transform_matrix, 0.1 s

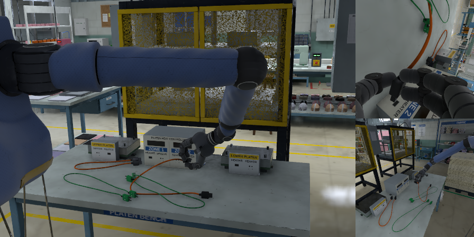R 732 -430 114, 26 79 -55, 5 56 83, 9, tips 0 -44 173, 15 -13 156, -15 -11 157. Base. Camera -831 -931 700, 92 31 -24, 31 -95 -3
matrix: -0.965 0.051 0.259 0.732 0.242 0.560 0.792 -0.430 -0.105 0.827 -0.553 0.114; gripper: 0.009; thumb: 0.000 -0.044 0.173; index: 0.015 -0.013 0.156; middle: -0.015 -0.011 0.157
base: 0.000 0.000 0.000

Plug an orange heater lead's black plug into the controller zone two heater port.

matrix: -0.988 -0.058 0.142 0.746 0.108 0.398 0.911 -0.416 -0.109 0.916 -0.387 0.112; gripper: 0.000; thumb: 0.000 -0.033 0.171; index: 0.015 -0.014 0.156; middle: -0.015 -0.021 0.149
